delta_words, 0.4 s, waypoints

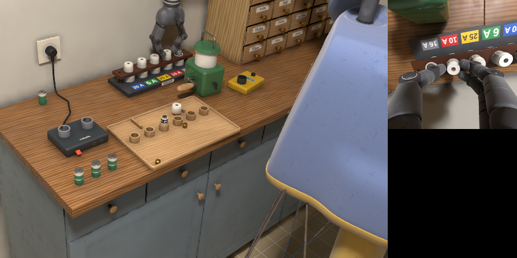R -18 859 1751, 0 100 -1, -88 -1 -48, 28, tips 0 -26 176, 15 25 178, -15 24 178. Camera 1817, 5 57 82, 100 -9 0

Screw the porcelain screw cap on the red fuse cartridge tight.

R left 2 up 1 away 1 tipaway 1 ccw 45 tipleft 1 open 2t500499500i500500500m500501500
